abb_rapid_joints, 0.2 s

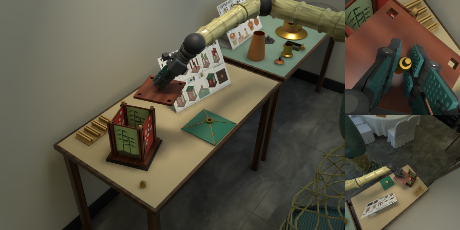R joints 89 42 88 99 58 61 54, 919 -139 327, 62 12 -78, 20 -98 0, 15. Torso joints 737. Base. Camera 697 1172 1222, 10 -77 -63, -99 -12 -1
MoveAbsJ [88.7,42.4,87.6,98.6,57.7,60.9,54.0], vmax, fine, tool0;
g_MoveTo 15.4;
Set_torso [736.6];
Set_base [0.0,0.0,0.0];

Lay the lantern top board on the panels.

MoveAbsJ [89.0,36.2,88.6,90.6,59.8,59.8,50.0], vmax, fine, tool0;
g_MoveTo 0.2;
Set_torso [731.5];
Set_base [-0.1,0.0,0.0];
